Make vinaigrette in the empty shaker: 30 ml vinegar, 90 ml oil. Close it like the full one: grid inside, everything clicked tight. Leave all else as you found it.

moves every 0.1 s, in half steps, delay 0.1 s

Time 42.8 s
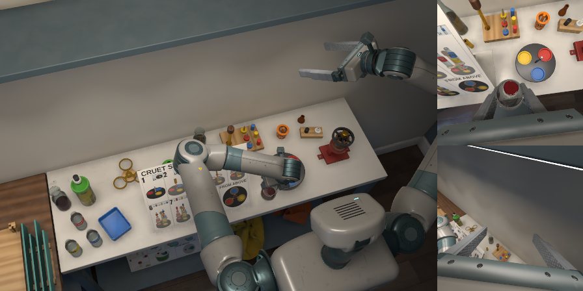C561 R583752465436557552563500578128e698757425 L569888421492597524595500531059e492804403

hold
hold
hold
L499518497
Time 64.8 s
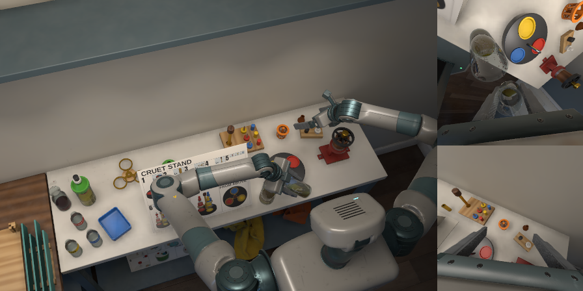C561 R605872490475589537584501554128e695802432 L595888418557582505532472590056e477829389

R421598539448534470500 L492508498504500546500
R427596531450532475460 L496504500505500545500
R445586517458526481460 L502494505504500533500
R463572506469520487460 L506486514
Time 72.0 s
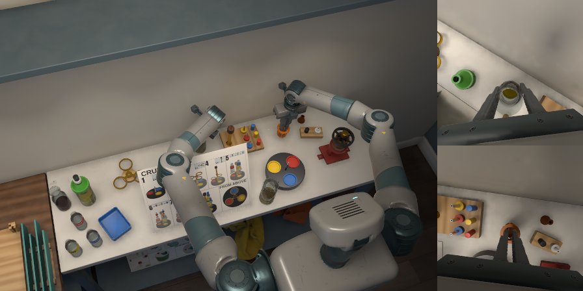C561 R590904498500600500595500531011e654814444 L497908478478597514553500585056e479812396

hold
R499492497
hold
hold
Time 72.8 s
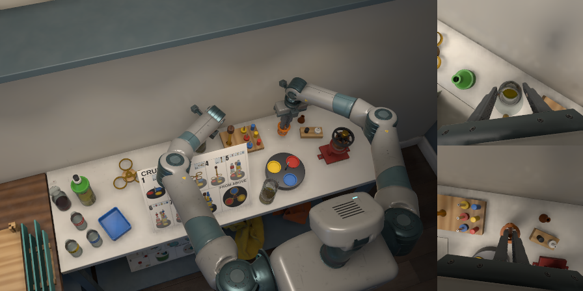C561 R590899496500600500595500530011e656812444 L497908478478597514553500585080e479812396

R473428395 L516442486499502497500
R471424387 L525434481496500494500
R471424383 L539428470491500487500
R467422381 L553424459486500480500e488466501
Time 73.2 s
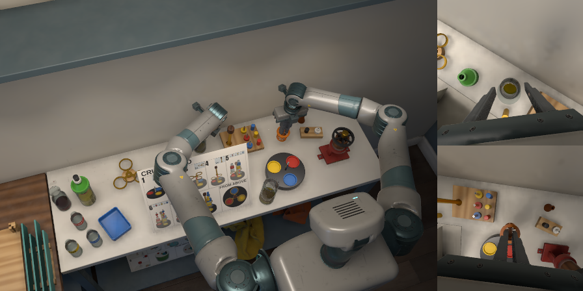C561 R586889482500600501595500530011e662807444 L499901477479597513553500585080e476808395

R467424381 L552420454485500477500e480464495
R464426379 L539418452486500478508e473458491
R463432377 L502416454e460456482
R462438374 L465418458495496493500
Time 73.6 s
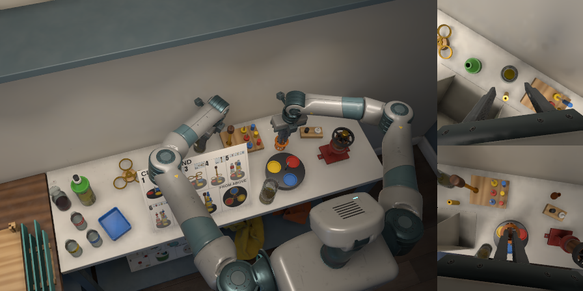C561 R581877464500600501595500530011e664802444 L507889471490599506553500585088e472802394

R463444372 L426436455497490496500
R464448369 L400458450498482499500
R463452368 L381488448499478497500
R463454371 L375514450497474496500e430510439
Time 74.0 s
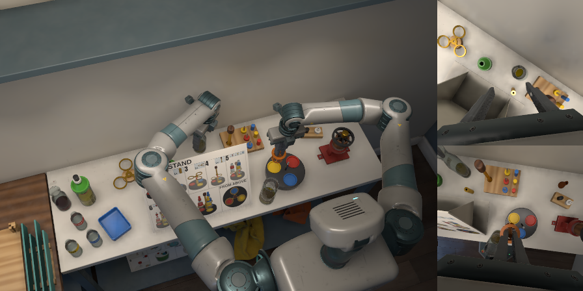C561 R575868444500600501595500530011e660799446 L498878464493600504549500587088e462796388

R468462384 L382548455496476494500e445528448
R474474404 L394574461496478494500e460540456
R484494438 L409596464497482492500e472554466
R491510469 L420604467497484492500
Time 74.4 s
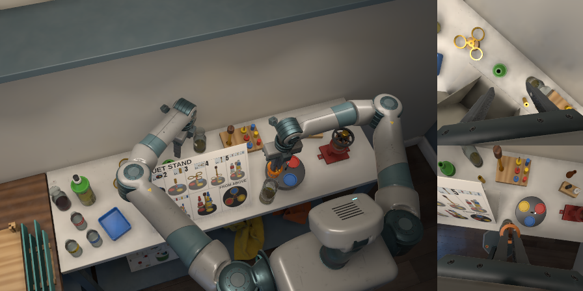C561 R569862424500600501595500530011e650796447 L477886457496600502536500593088e450801377

R495520491 L437598474499488493500
R497524501 L454584480498492495500
R501518503 L475556488
R502510501 L488530492500498500500
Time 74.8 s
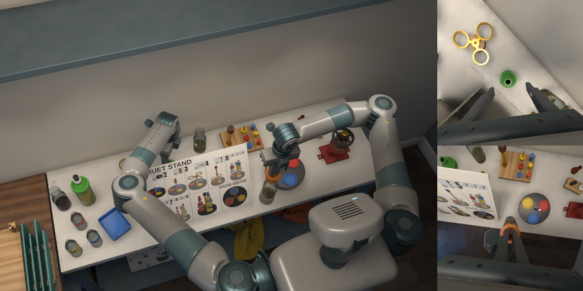C561 R568865422500600500595500530011e649799447 L467901453500600500530500595088e448809373

hold
hold
hold
hold
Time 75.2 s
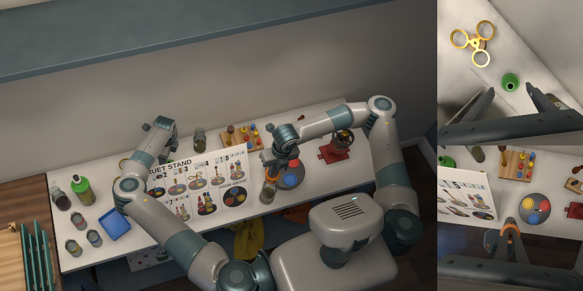C561 R568866422500600500595500531011e649799447 L466904452500600500529500596088e448810373

hold
hold
L503496499
R503498499 L504496500
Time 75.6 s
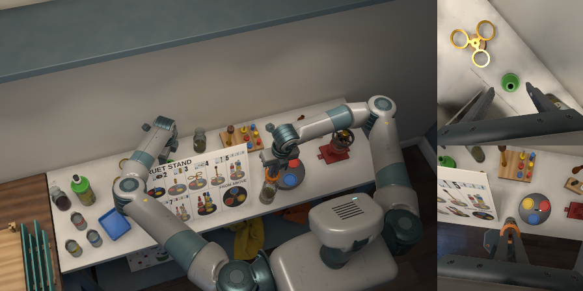C561 R568866422500600500595500531011e649799447 L466904452500600500529500596088e448810373

hold
hold
hold
R507508490
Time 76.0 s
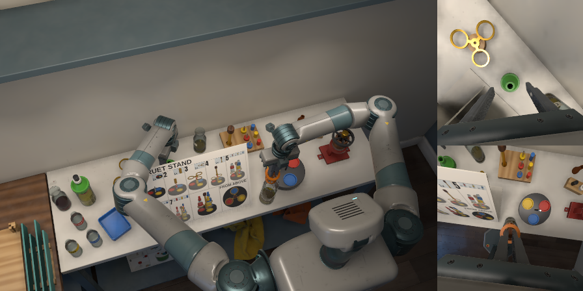C561 R568866423500600500595500531011e649799447 L467904452500600500529500596088e448810373

R511518483
R512528481
R510534485
R507542490
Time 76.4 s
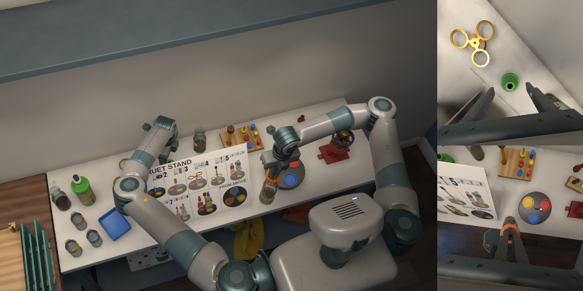C561 R569868421500600500595500531011e650800447 L467904452500600500529500596088e448810373

R505548494
R504550497
R504550497
R501544498
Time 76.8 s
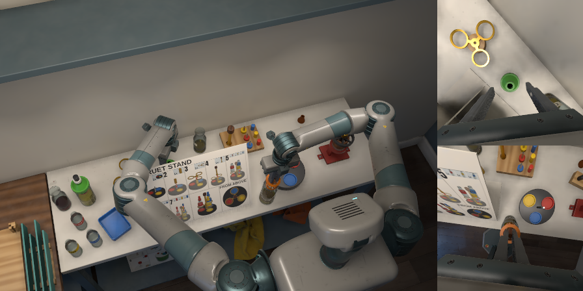C561 R570875420500600500595500531011e650805446 L467904452500600500529500596088e448810373

R501536498
R501522498
hold
hold
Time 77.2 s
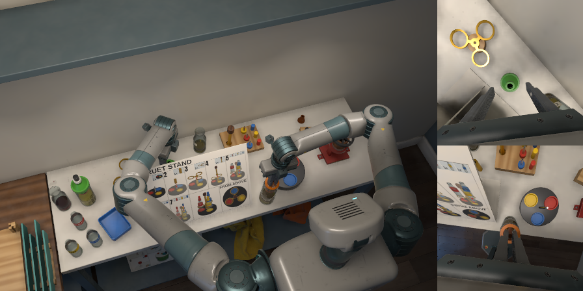C561 R569882420500600500595500530011e650809445 L467904452500600500529500596088e448810373

hold
hold
hold
hold
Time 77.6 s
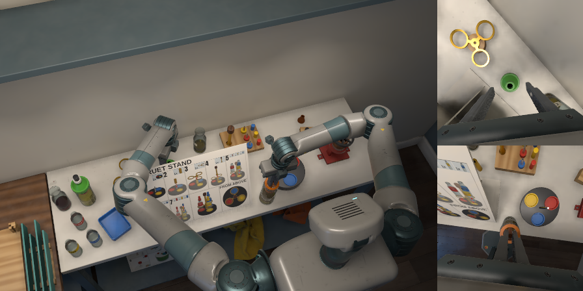C561 R569882420500600500595500531011e651810445 L467904452500600500529500596088e448810373

hold
hold
hold
hold
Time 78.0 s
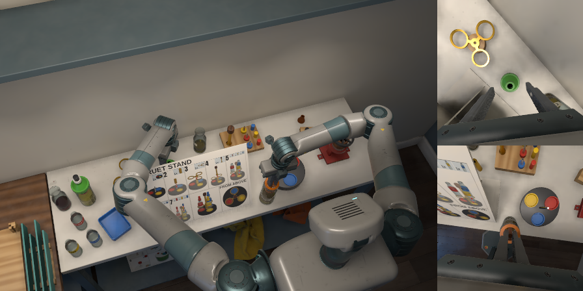C561 R569882420500600500595500531011e651810445 L467904452500600500529500596088e448810373

hold
hold
hold
R502498496500500500524 L501526498
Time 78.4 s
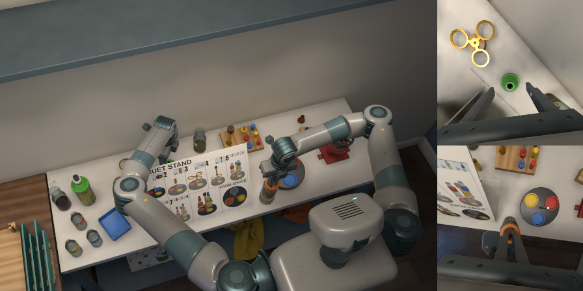C561 R570882420500600500595500531011e651810445 L467904452500600500529500596088e448810373

R502496496 L501554498
R501478498 L502574496
R503458499 L501576498
R503450504502498501500 L501564498
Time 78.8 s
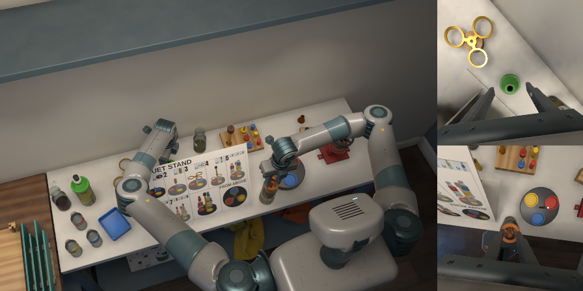C561 R570881420500600500595500531035e650808446 L467912452500600500529500596088e451816374

R507454508504496502500 L501548498e522526513
R515466523510488503500 L501528498
R523474540517478506500 L502514496500500500460
R533482561526464511500 L501504498500500500460
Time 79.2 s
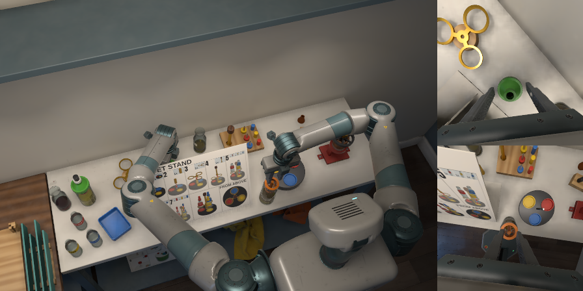C561 R570875422499600502594500533035e652805446 L466919452500600500529500596088e453819375

R541488571532454516540 L501498498500500500460
R543496570535448519540 L502488496500500500490
R542500563537446525540 L502474496500500500490
R539504548536446527530e633508456 L501458498500500500490
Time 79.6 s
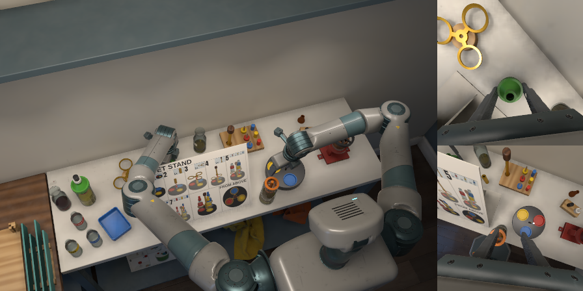C561 R576873432489598516585501553074e664802444 L466920452500600500529500596066e453819375

R535506533534444530500e637510445 L501452498
R530510515531444531500 L503462499
R529514501528444534500
R526520488524444537500 L502490496
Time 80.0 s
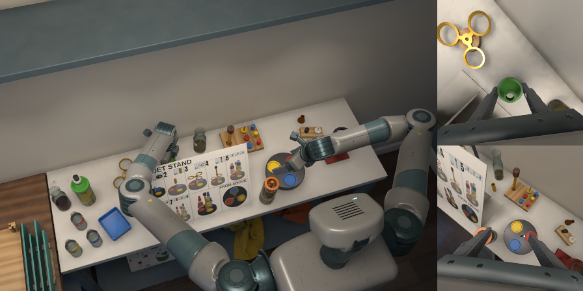C561 R581874439468591527565500576104e686804437 L466914453500600500529500596066e451815374

R524526478523446538500
R522536469520446541500
R522546460517444542500
R519556452512444544500
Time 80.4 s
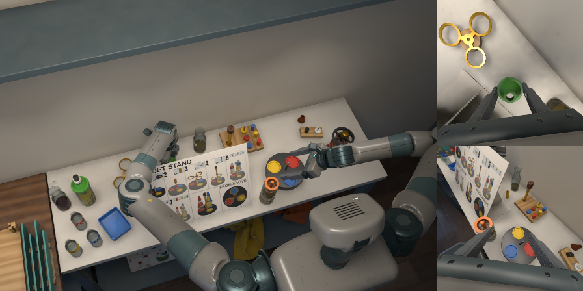C561 R585879436439576522535500594104e711808419 L467913452500600500529500596066e451815374

R516564445509444545500
R506566447507450544500
R498566454505456540500
R486560460503462535500e431484567
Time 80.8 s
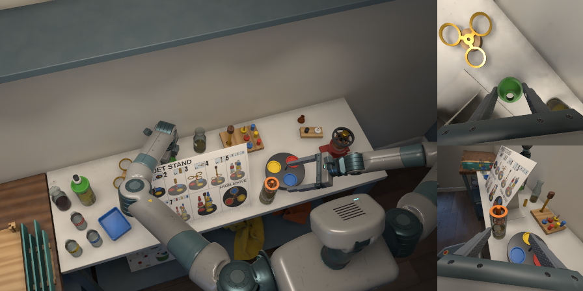C561 R587889428421561506508501600104e715807415 L467913452500600500529500596066e451815374

R477550464502468528500
R474536467500474518500 L499498497
R480520477
hold
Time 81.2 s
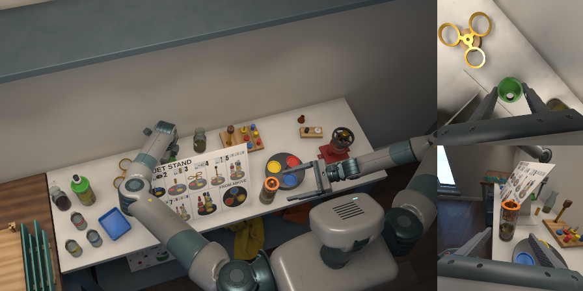C561 R585898423412547491490500599104e705807424 L467913453500600499529500596066e451815374

R496502494499498502500
hold
hold
hold
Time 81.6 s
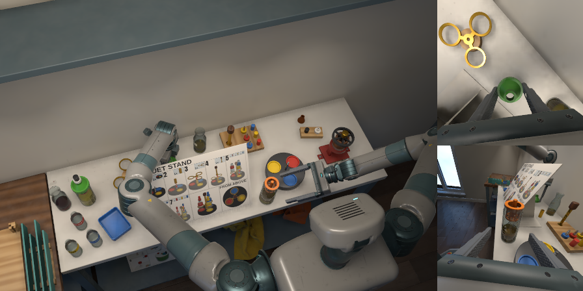C561 R583899422412545488486500599104e703808426 L467913452500600500529500596066e451815374

R499498497
hold
R497498496 L499498497
hold
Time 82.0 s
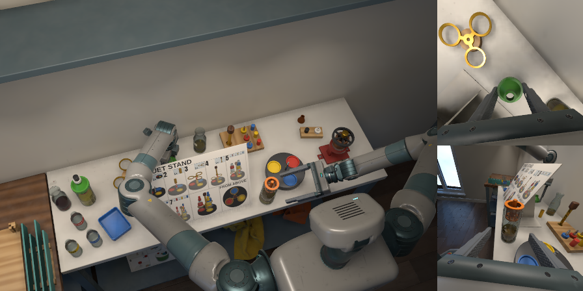C561 R583899422412545488486500599104e703808426 L467913452500600500529500596066e451815374

hold
hold
hold
R478510494e487522505 L506478501
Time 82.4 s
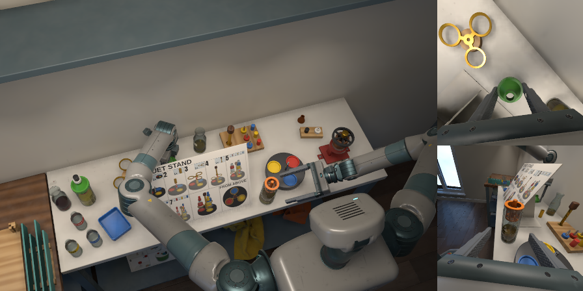C561 R583899422412545488486500599104e702808426 L466913453500600500529500596066e451815374

R458522490e475546506 L515454505
R435536488e460568509 L532422511
R424542487e450576511 L546400516
R426538488e449572508 L560384518
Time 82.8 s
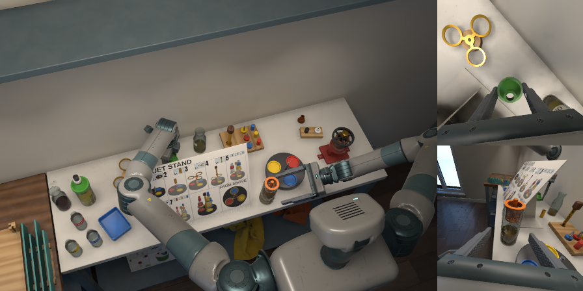C561 R578902421412545488486500599104e700813426 L468907454500600500529500596066e450812375

R436532491e454560507 L566376519
R451524491e464546505 L573376516
R463518493500500500460e471534504 L579378512
R477510493500500500460e480520504 L583380508500502500500
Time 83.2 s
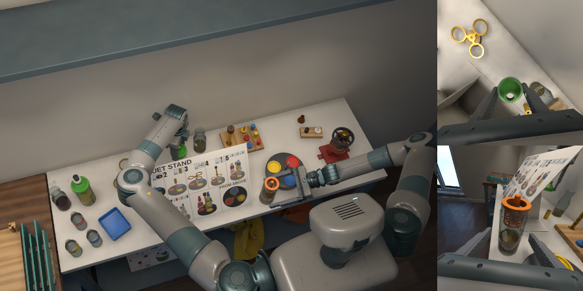C561 R566908420412545488486500599104e692825427 L480887457500600500529500596066e452800379

R488502496500500500460 L585380504
R496500496501500498460 L589384497
R499498497501500498460 L593388492500502500500
R499498497500500500490 L597394485
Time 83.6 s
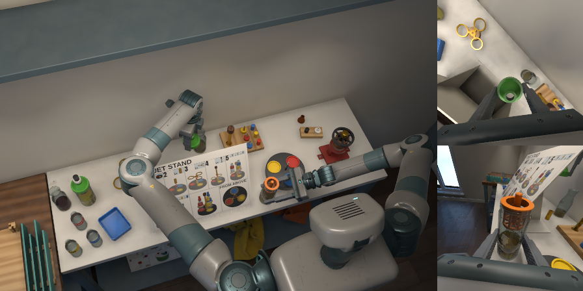C561 R564909419412545487486500599060e691826427 L494868458500600500530500595066e455790383

R499498497500500500490 L604400480e537446529
R499498497500500500490 L608410471498502499500e540450531
L614420463498504499500e541454529
L619436454e545462531
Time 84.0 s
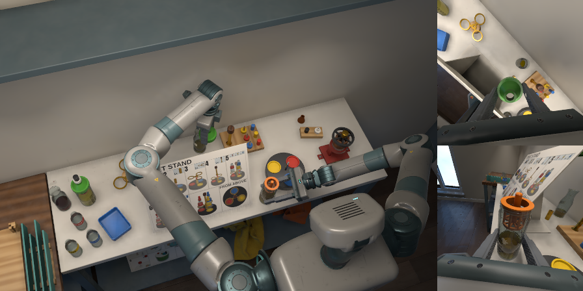C561 R564909419412545487486500599060e691826427 L510853456500600500531500595066e461782387

L623454445
L622476438500502500500
L620498432
L613518429
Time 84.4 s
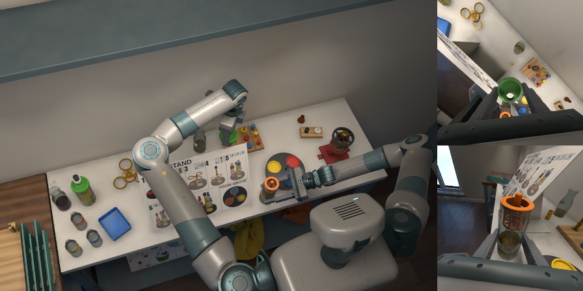C561 R564909419412545487486500599060e691826427 L527846449499600500532500595066e466778390

L607532428499502497500
L601544427
L596554427e544530528
L595564424498502499500e552532530
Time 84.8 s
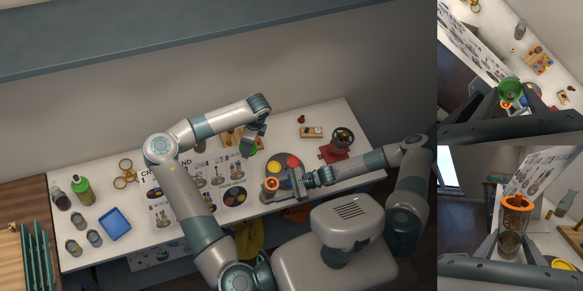C561 R564909419412545487486500599060e691826427 L545850438500600500533500594066e472780395

L591572424
L582574429500502500500
L569570438
L544560455
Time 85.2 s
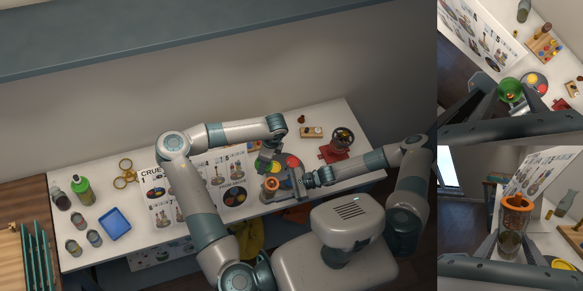C561 R564909419412545487486500599060e691826427 L560861427499600500534500594066e480786399

L520548474
L504536488
L495530497
L494520499
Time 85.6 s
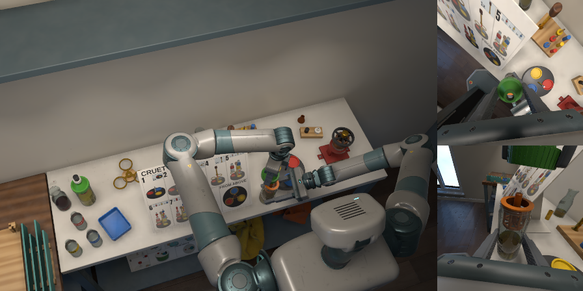C561 R564909419412545487486500599060e691826427 L565870422500600500534500594066e484792401

hold
hold
hold
hold
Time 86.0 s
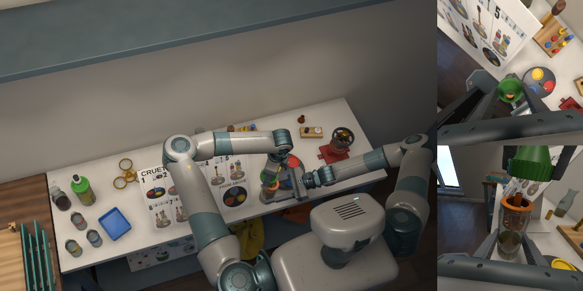C561 R564909419412545487486500599060e691826427 L565873422500600500534500594066e484793401

L497498496
hold
L496498496
hold
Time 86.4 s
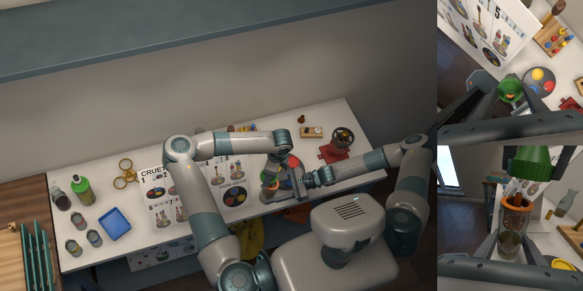C561 R564909419412545487486500599060e691826427 L565873422500600500534500594066e484793401

hold
hold
L511506492
L522516486
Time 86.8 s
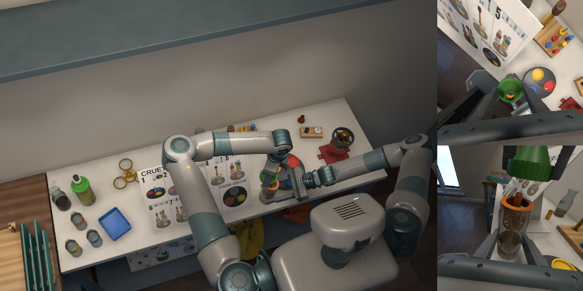C561 R564909419412545487486500599060e691826427 L565873422500600500534500594066e484794401

L526528484
L522536486
L513542491
L505546494
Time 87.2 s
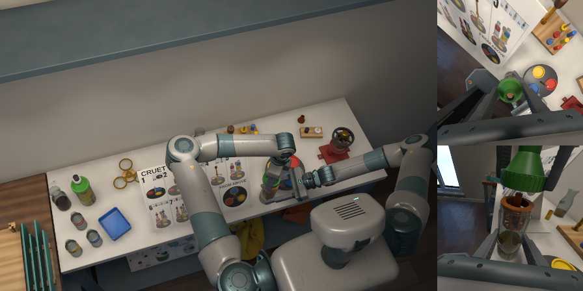C561 R564909419412545487486500599060e691826427 L568876420499600500534500594066e486796402

L500542496
L499534497501504498500
L499522497501524498500e504508500
L499512497500552500500e504498502
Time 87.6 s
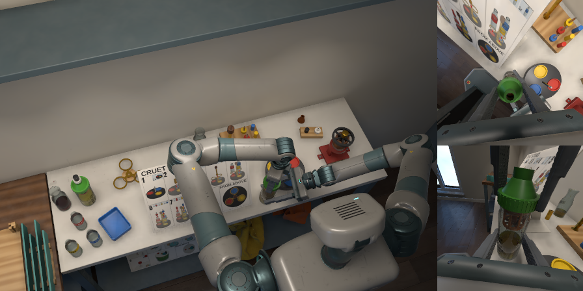C561 R564909419412545487486500599060e691826427 L569884420500600500535500594066e487801401

L499506497500586500500e503484504
L499506497500614500500
L497506496500634500500
L497506496500642500500
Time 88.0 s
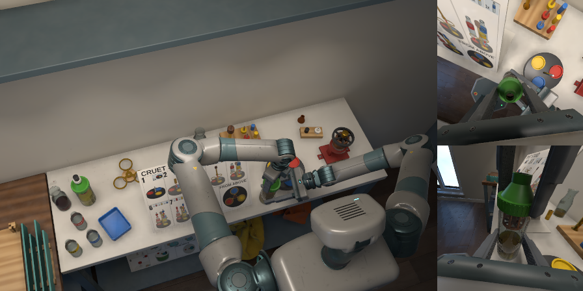C561 R564909419412545487486500599060e691826427 L569884420500600500573500568066e488798402

L497506496500646500500e505488503
L497506496500646500500
L497506496500646500500e507482504
L497506496500646500500
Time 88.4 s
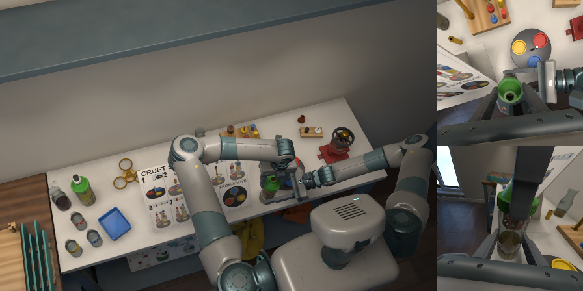C561 R564909419412545487486500599060e691826427 L569884420500600500600500506066e489796402

L497506496500648500500
L497506496500648500500
L497506496499648502500e507486504
L497506496499646502500
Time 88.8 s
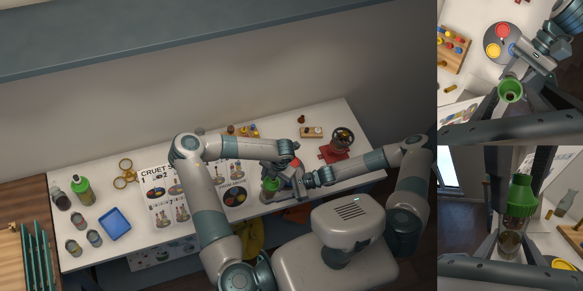C561 R564909419412545487486500599060e691826427 L569884420500600500567500425066e489793403

L497506496499646502500
L497506496500646500500
L497506496500648500500e505486503
L497506496500648500500
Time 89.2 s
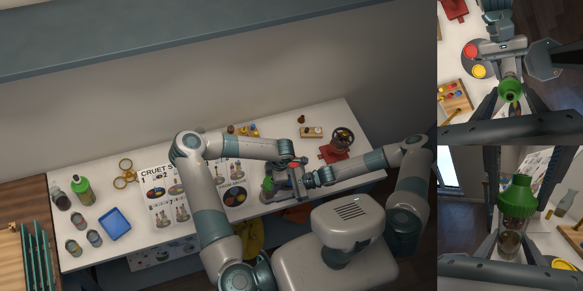C561 R564909419412545487486500599060e691826427 L569884420500600500503500400066e490791403

L497506496502648501500
L497506496502646501500
L497506496502646501500
L497506496502646501500e505492503
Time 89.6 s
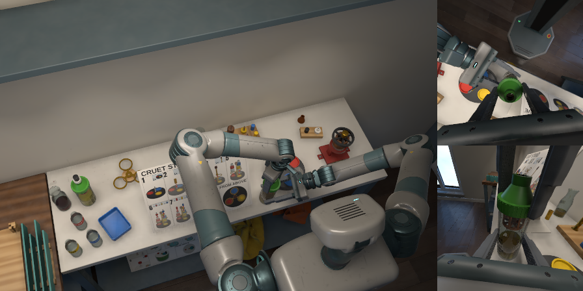C561 R564909419412545487486500599060e691827427 L569885420500600500424500435066e491789404

L496506498502648501500
L496506498502648501500
L496506498500648500500
L496506498500644500500e506492501
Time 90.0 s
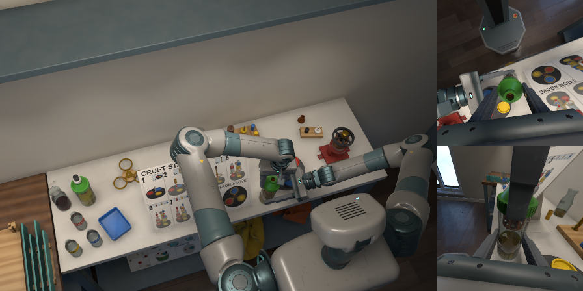C561 R564909419412546487486500599060e690826427 L569885420500600500400500500066e491787404

L496506498500626500500
L496506498500604500518
L496506498500568500500
hold
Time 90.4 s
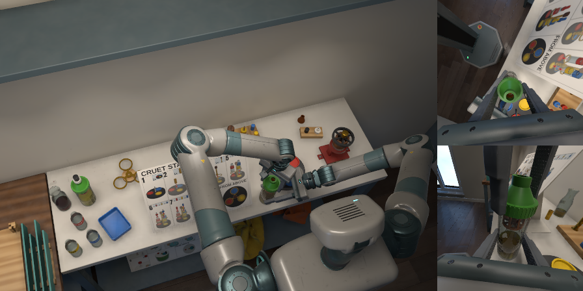C561 R564909419412546487486500599060e691827428 L569885420500600499428500569084e492786404

hold
hold
hold
hold
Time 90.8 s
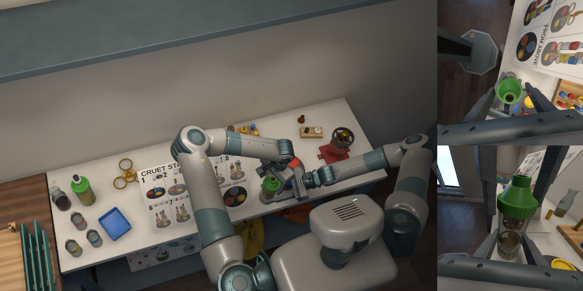C561 R564909419412546487486500599060e691827428 L569886420500600499435500576084e492786404

R499498497
hold
hold
hold
